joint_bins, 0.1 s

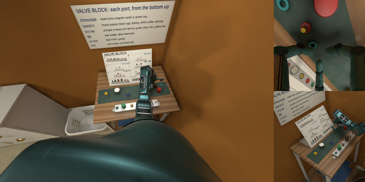R joints -14 36 71 -28 -80 -136, 611 84 36, -2 0 -100, -85 53 2, 32, tips 0 -24 136, 21 12 136, -21 12 137. Torso joints 693. Base. Head 20 57. Camera 96 23 725, 51 18 -84, 34 -94 0

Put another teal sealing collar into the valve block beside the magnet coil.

129 130 121 127 131 130 55 128 128 128 128 128 128 128 128 128 128 128 128 128 128 128
